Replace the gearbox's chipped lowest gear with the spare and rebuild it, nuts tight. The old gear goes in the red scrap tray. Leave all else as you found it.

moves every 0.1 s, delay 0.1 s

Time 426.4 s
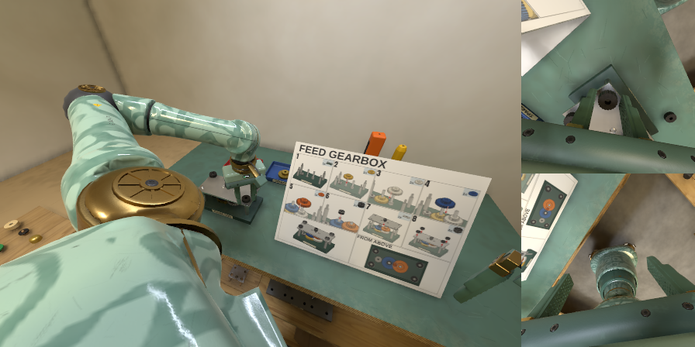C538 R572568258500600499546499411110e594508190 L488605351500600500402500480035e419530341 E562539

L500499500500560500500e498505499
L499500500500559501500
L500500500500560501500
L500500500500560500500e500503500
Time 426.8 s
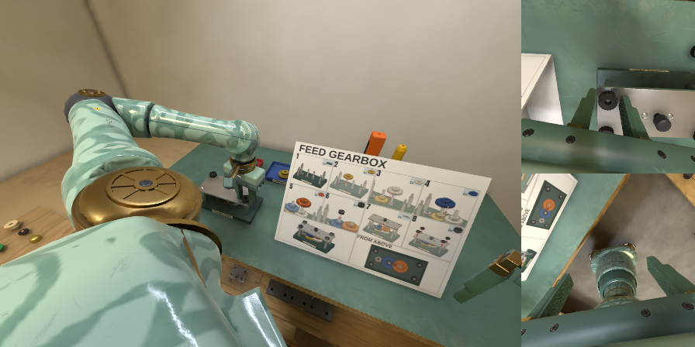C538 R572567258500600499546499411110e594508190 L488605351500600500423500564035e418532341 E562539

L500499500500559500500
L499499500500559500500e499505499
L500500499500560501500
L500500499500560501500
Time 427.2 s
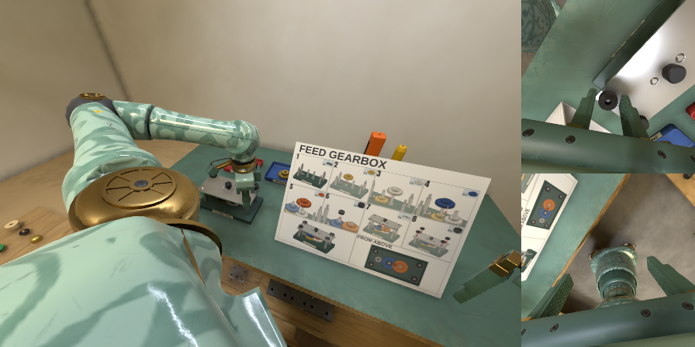C538 R572568258500600499546499411110e594508190 L488605352500600500502500600035e418533341 E562539

L499499499500560500500e500506499
L499499500500560500500
L500500500500559500500
L500500500500559501500e499505500
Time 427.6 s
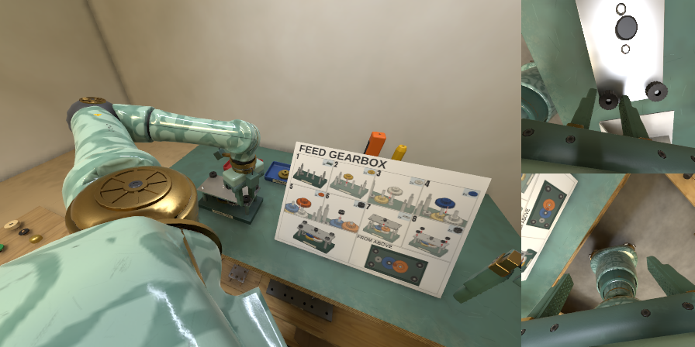C538 R572568258500600499546499411110e594508190 L488605351500600500580500560035e418535341 E562539

L500500499500560500500
L500499499500560500500
L499499500500556500500
L500500500500541500500e500503500
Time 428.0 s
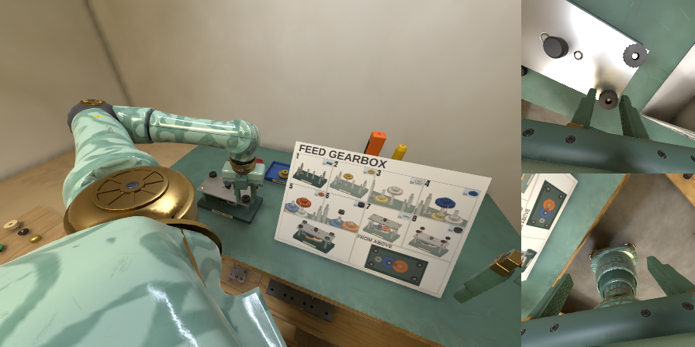C538 R572567258500600499546499411110e594508190 L488604351500600500597500476035e417536341 E562539

L500500500500524500465
L500499500500511500500
hold
hold
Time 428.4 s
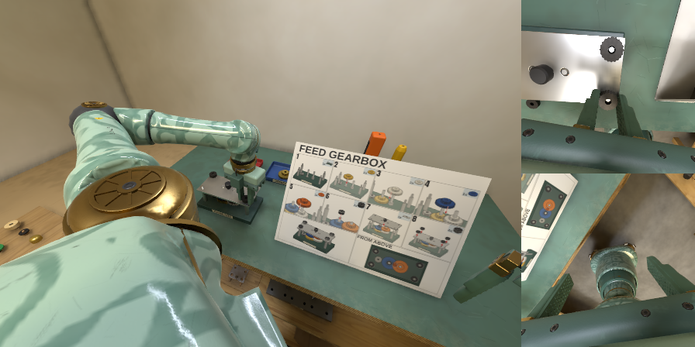C538 R572568258500600499546499411110e594508190 L488605351500600500584500446026e417537341 E562539

L500500499500496500500
L500500499500475500500
L500499499500452500500e499499500
L500499499500442500500
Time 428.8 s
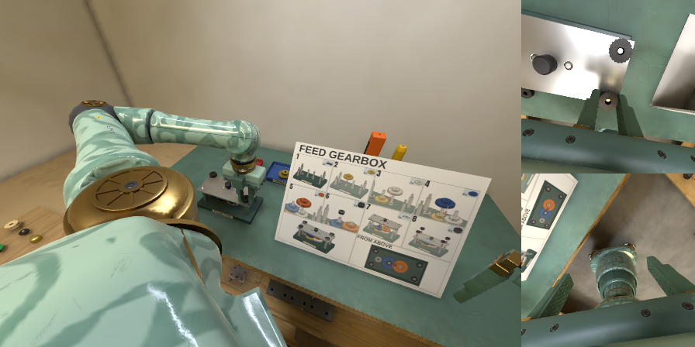C538 R572568258500600499546499411110e594508190 L488605351500600500598500480026e417537341 E562539

L500499499500441500500
L500499499500440500500e501497501
L500499499500440499500
L499499499501441499500
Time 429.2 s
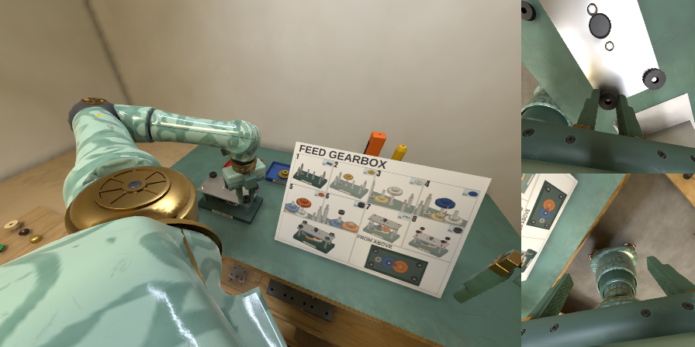C538 R572568258500600499546499411110e594508190 L488605351500600500583500555026e418536341 E562539

L499499499501441500500e500497500
L500499499500440500500
L500499499500440499500
L499499499500440499500e500498499
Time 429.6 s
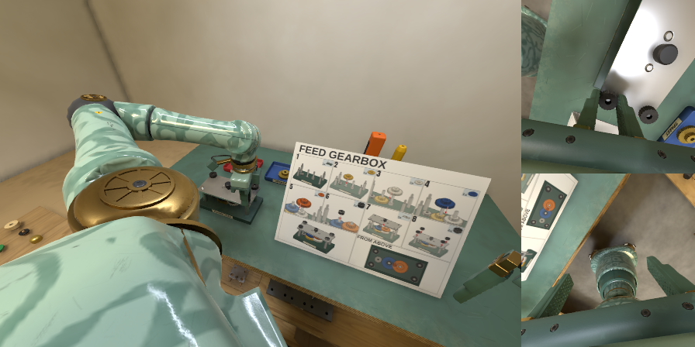C538 R572568258500600499546499411110e594508190 L488605351500600500509500600026e418534341 E562539

L499499499500440500500
L499499499500440500500
L499499499500440499500e499497499
L499499499500440500500
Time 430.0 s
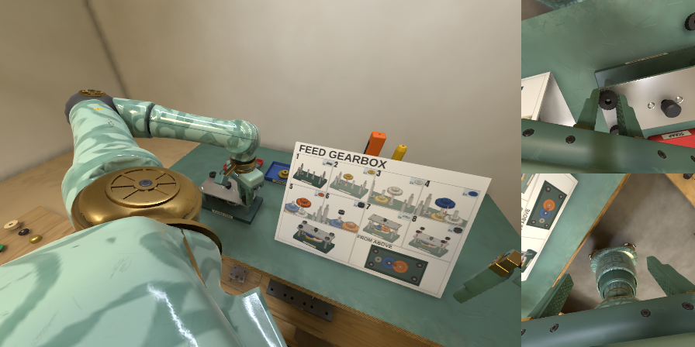C538 R572568258500600499546499411110e594508190 L488605351500600500428500569026e418532341 E562539

L499499499500441500500
L500499499500441500500e499498500
L500499499500440500500
L500499499501440499500
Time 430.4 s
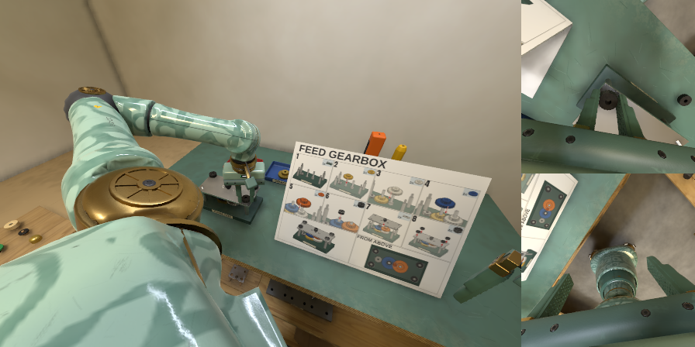C538 R572568258500600499546499411110e594508190 L488604351500600500401500487026e419531341 E562539

L499499499501443499500e500497499
L499499499500459500500
L500499499500476499510
L500499499500489499500
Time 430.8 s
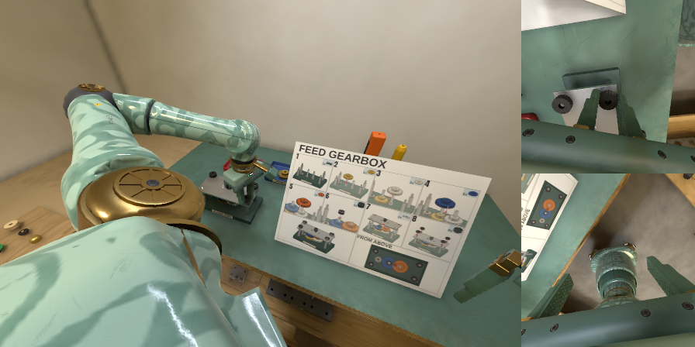C538 R572568258500600499546499411110e594508190 L488605351500600500434500425030e419529341 E562539

hold
hold
L499500500500524500500
L499500500500549501500e498504500
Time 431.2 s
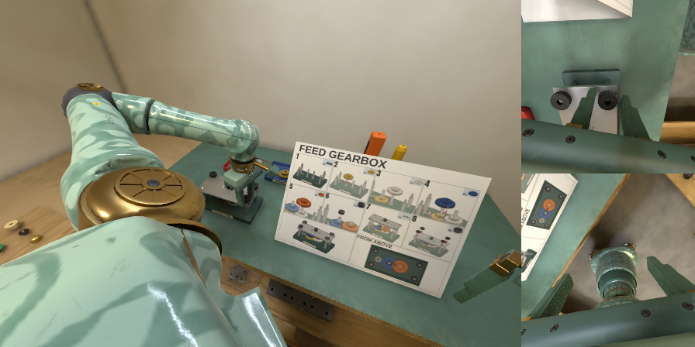C538 R572568258500600499546499411110e594508190 L488604351500600500435500424036e419529341 E562539

L500500500500558501500
L501499500500558500500
L500499500500558500500e498504499
L499499500500558500500
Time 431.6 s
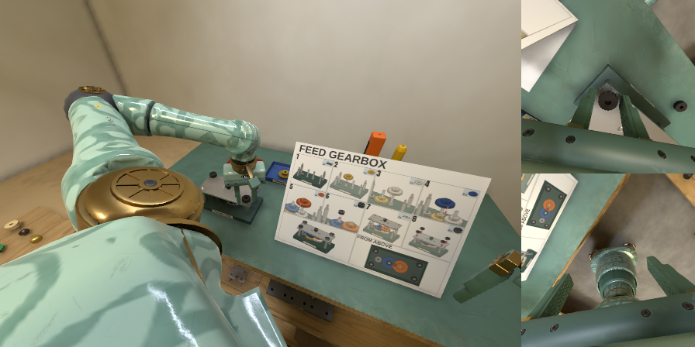C538 R572568258500600499546499411110e594508190 L488605351500600500400500499036e419530341 E562539

L499500499500557500500
L500500499500557501500e501504501
L500500500500558501500
L500500500500558500500e498505499
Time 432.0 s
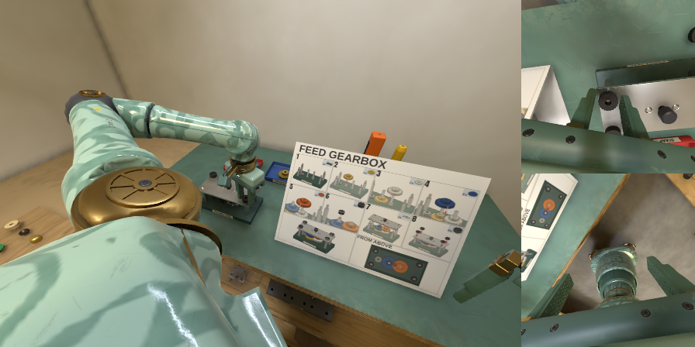C538 R572568258500600499546499411110e594508190 L488605351500600500444500583036e418532341 E562539

L500500499500558500500
L500499499500558500500
L500499500500558501500e498504500
L499499500500558501500
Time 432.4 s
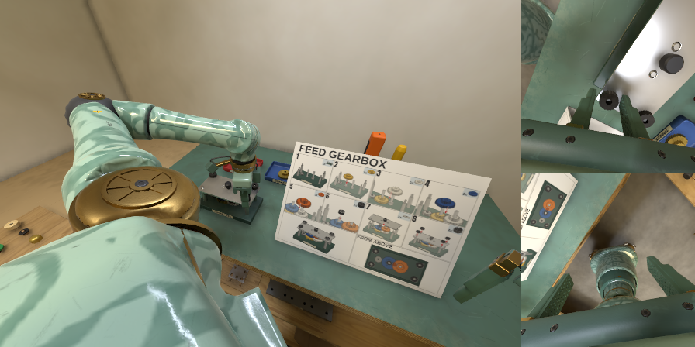C538 R572568258500600499546499411110e594508190 L488605351500600500516500599036e418533341 E562539

L500500500500558500500
L500500500500558500500e498505499
L499500500500557500500
L499499500500557500500
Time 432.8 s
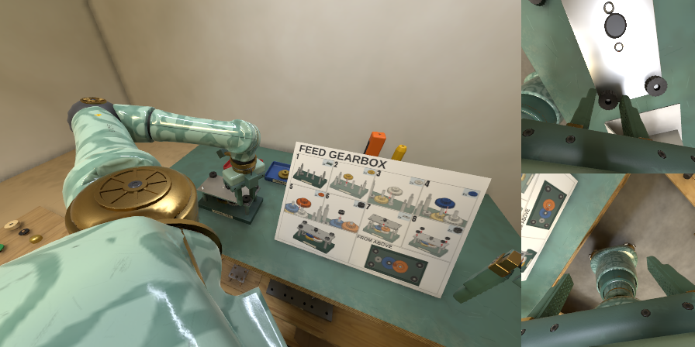C538 R572568258500600499546499411110e594508190 L488605351500600500586500551036e418535341 E562539

L500499499500558500500e501505500
L500500499500558500500
L500500500501558500500
L500500500501558500500e498503499
